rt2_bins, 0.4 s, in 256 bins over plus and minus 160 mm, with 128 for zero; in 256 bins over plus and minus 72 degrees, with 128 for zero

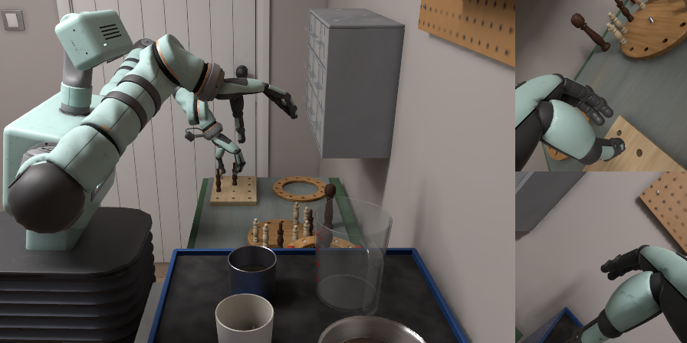R 495 -234 445, 43 8 -90, 88 17 43, 81, tips 13 -10 103, 18 89 104, 3 90 105. L 393 304 129, 1 0 -100, -97 25 -1, 25, tips 13 -20 104, 20 -58 105, 6 -58 105. Base. Camera 484 -1071 710, -1 92 -39, 100 1 0

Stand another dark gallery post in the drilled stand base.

0 128 127 128 128 128 128 0 128 128 128 128 128 128 128 128 128 99 175 117 128 128 125 176 128 128 128 128 128 128 128 128 128 128 128 128
